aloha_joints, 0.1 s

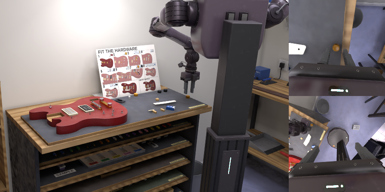R joints 158 53 -120 141 -77 44 -157, 305 -194 438, 0 1 -100, -51 -86 -1, 110. L joints 71 4 -105 65 -67 -10 -7, 471 -11 57, 0 0 -100, 37 -93 0, 38. Torso joints 914. Base. Camera -1466 696 714, 92 -21 -32, -20 -98 5
[1.243, 0.075, -1.833, 1.136, -1.173, -0.177, -0.128, 0.34, 2.751, 0.926, -2.100, 2.457, -1.352, 0.771, -2.741, 1.00, 0.914, 0.000, 0.000, 0.000]

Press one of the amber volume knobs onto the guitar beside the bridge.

[1.243, 0.083, -1.833, 1.145, -1.172, -0.179, -0.127, 0.34, 2.751, 0.924, -2.099, 2.456, -1.350, 0.772, -2.738, 1.00, 0.914, 0.000, 0.000, 0.000]
